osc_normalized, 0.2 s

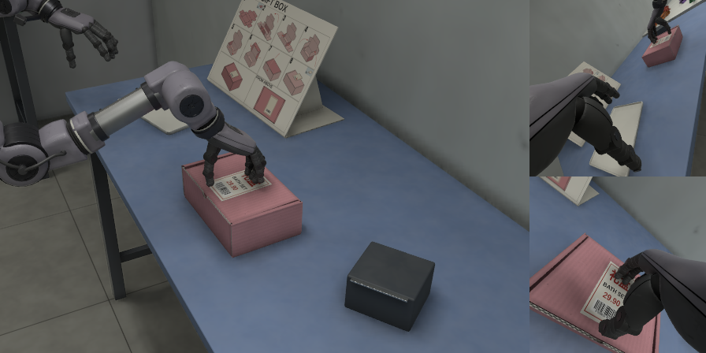R 660 -230 101, -8 -2 -100, 98 17 -9, 74, tips 16 4 124, 25 93 125, 5 93 125, -15 89 122, -37 89 109. L 450 300 172, 25 -18 -95, -78 54 -31, 96, tips 15 11 123, 26 -104 125, 5 -104 126, -16 -104 122, -39 -101 104. Base. Camera 371 -1279 802, 27 79 -54, 95 -33 0

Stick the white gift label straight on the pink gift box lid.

[0.047, 0.015, 0.035, 0.000, 0.000, 0.000, -0.50, 0.000, 0.000, 0.000, -0.002, -0.021, 0.000, 0.000, -0.011, 0.000, 0.000, 0.000, 0.000, -0.002, 0.007, 0.000, 0.000, 0.000, 0.000, 0.000, 0.000, 0.000, -1.00, 0.000, 0.000, 0.000, 0.000, 0.000, 0.000, 0.000, 0.000, 0.000, 0.000, 0.000, 0.000, 0.000, 0.000, 0.000, 0.000, 0.000, 0.000]
